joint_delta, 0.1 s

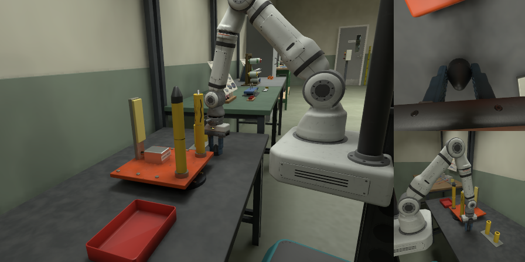R joints -4 36 131 1 13 -88, 447 26 33, 0 1 -100, 100 0 0, 32. Torso joints 456. Camera -49 866 409, 55 -78 -28, -82 -56 -4

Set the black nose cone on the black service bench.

R500531495503473513469
